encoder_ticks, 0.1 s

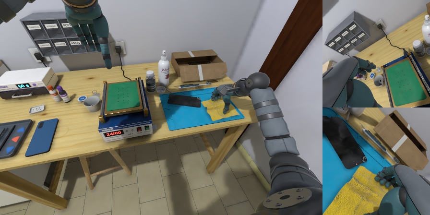R joints 15 49 19 91 45 -82 -7, 451 -472 775, 0 -5 -100, 99 -14 1, 75, tips 15 1 125, 21 92 126, 4 91 125, -13 91 122, -28 93 108. L joints 118 2 -80 58 -103 94 -125, 528 -42 1060, 0 0 -100, -100 0 0, 96, tips 15 12 123, 21 -106 124, 4 -106 125, -13 -107 122, -28 -104 102. Torso joints 580. Camera 129 -35 1224, 65 -28 -71, -40 -92 0
2218,2604,2269,3081,2560,1116,1973,75,15,1,125,21,92,126,4,91,125,-13,91,122,-28,93,108,3391,2069,1140,2711,877,3112,628,96,15,12,123,21,-106,124,4,-106,125,-13,-107,122,-28,-104,102,580

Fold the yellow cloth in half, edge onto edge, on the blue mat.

2215,2601,2269,3076,2559,1123,1969,88,15,-4,125,21,98,126,4,99,125,-13,99,122,-28,99,105,3391,2068,1140,2711,877,3112,628,96,15,12,123,21,-106,124,4,-106,125,-13,-107,122,-28,-104,102,580
